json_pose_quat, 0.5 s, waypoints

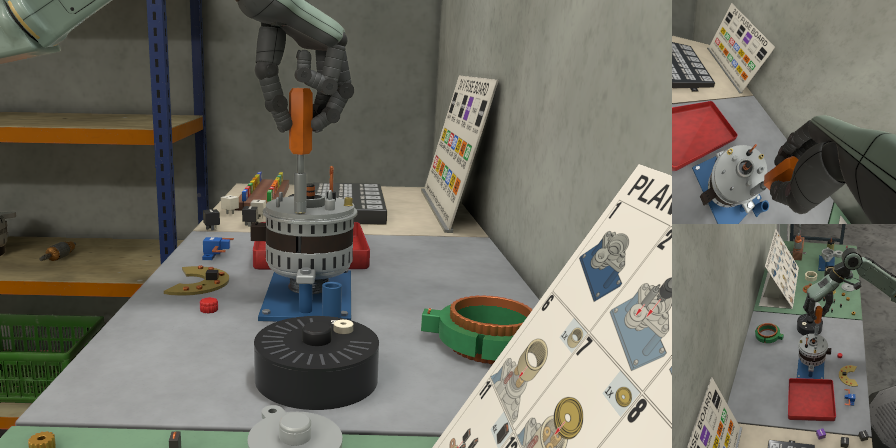R 570 -220 256, 0 0 -100, 100 -10 0, 20, tips 20 36 148, 31 77 150, 7 75 149, -13 50 69. Base. Camera 237 -950 323, 45 86 -25, 89 -46 2
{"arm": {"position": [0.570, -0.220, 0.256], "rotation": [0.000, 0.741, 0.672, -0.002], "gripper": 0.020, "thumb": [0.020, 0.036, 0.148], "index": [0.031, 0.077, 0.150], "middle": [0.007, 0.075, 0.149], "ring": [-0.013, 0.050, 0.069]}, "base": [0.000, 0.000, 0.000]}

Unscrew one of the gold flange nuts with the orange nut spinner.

{"arm": {"position": [0.570, -0.221, 0.256], "rotation": [0.000, 0.414, 0.910, -0.002], "gripper": 0.023, "thumb": [0.020, 0.035, 0.148], "index": [0.031, 0.078, 0.150], "middle": [0.007, 0.076, 0.149]}}
